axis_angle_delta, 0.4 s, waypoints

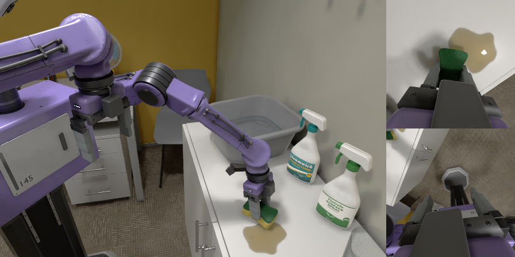R 357 35 378, 0 0 -100, 0 -100 0, 94. L 630 336 33, 22 -4 -98, -18 -98 0, 48. Camera 755 -267 712, -44 71 -54, 85 52 0

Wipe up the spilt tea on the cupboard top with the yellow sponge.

right position: 0.0 0.0 0.0
left position: 0.8 -0.5 -1.2; rotation: -0.02 -0.09 1.00 3.7; gripper: 4.5
